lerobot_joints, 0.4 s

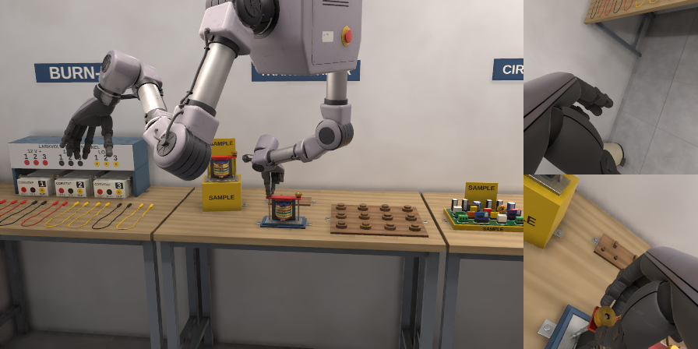R joints -5 1 77 -38 -60 81, 395 -365 120, 1 0 -100, 43 -90 0, 20, tips 13 29 125, 22 65 126, 5 63 125, -12 43 56, -28 40 51. L joints -10 35 139 14 -100 15, 360 395 415, -16 28 -95, -99 -2 16, 96, tips 15 12 123, 26 -105 124, 5 -106 125, -16 -106 122, -40 -102 103. Torso joints 781. Base. Camera -731 1126 686, 59 -76 -26, -79 -61 -2
{"right_j1.pos": -5.2, "right_j2.pos": 0.6, "right_j3.pos": 77.3, "right_j4.pos": -38.2, "right_j5.pos": -60.4, "right_j6.pos": 80.9, "right_grip.pos": 20, "right_thumb_x.pos": 13.0, "right_thumb_y.pos": 29.2, "right_thumb_z.pos": 124.6, "right_index_x.pos": 22.0, "right_index_y.pos": 64.5, "right_index_z.pos": 125.5, "right_middle_x.pos": 5.0, "right_middle_y.pos": 63.1, "right_middle_z.pos": 125.2, "right_ring_x.pos": -11.8, "right_ring_y.pos": 43.2, "right_ring_z.pos": 55.7, "right_little_x.pos": -27.8, "right_little_y.pos": 40.2, "right_little_z.pos": 50.8, "left_j1.pos": -9.7, "left_j2.pos": 34.5, "left_j3.pos": 139.0, "left_j4.pos": 14.0, "left_j5.pos": -100.4, "left_j6.pos": 14.7, "left_grip.pos": 100, "left_thumb_x.pos": 15.0, "left_thumb_y.pos": 12.0, "left_thumb_z.pos": 123.1, "left_index_x.pos": 25.9, "left_index_y.pos": -105.4, "left_index_z.pos": 124.4, "left_middle_x.pos": 5.0, "left_middle_y.pos": -106.2, "left_middle_z.pos": 125.3, "left_ring_x.pos": -16.1, "left_ring_y.pos": -106.4, "left_ring_z.pos": 121.7, "left_little_x.pos": -39.7, "left_little_y.pos": -102.0, "left_little_z.pos": 103.2, "t1.pos": 781.4, "forward.pos": 0.0, "left.pos": 0.0, "turn_left.pos": 0.0}

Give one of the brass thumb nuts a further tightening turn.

{"right_j1.pos": -6.0, "right_j2.pos": 0.6, "right_j3.pos": 80.9, "right_j4.pos": -37.2, "right_j5.pos": -62.2, "right_j6.pos": 78.7, "right_grip.pos": 22, "right_thumb_x.pos": 14.4, "right_thumb_y.pos": 28.6, "right_thumb_z.pos": 124.3, "right_index_x.pos": 22.0, "right_index_y.pos": 65.0, "right_index_z.pos": 125.1, "right_middle_x.pos": 5.0, "right_middle_y.pos": 63.5, "right_middle_z.pos": 124.4, "right_ring_x.pos": -11.7, "right_ring_y.pos": 42.3, "right_ring_z.pos": 57.7, "right_little_x.pos": -27.4, "right_little_y.pos": 39.9, "right_little_z.pos": 51.4, "left_j1.pos": -9.7, "left_j2.pos": 34.5, "left_j3.pos": 139.0, "left_j4.pos": 14.0, "left_j5.pos": -100.4, "left_j6.pos": 14.7, "left_grip.pos": 100, "left_thumb_x.pos": 15.0, "left_thumb_y.pos": 12.0, "left_thumb_z.pos": 123.1, "left_index_x.pos": 25.9, "left_index_y.pos": -105.4, "left_index_z.pos": 124.4, "left_middle_x.pos": 5.0, "left_middle_y.pos": -106.2, "left_middle_z.pos": 125.3, "left_ring_x.pos": -16.1, "left_ring_y.pos": -106.3, "left_ring_z.pos": 121.7, "left_little_x.pos": -39.7, "left_little_y.pos": -102.0, "left_little_z.pos": 103.2, "t1.pos": 781.5, "forward.pos": -0.1, "left.pos": 0.0, "turn_left.pos": 0.0}
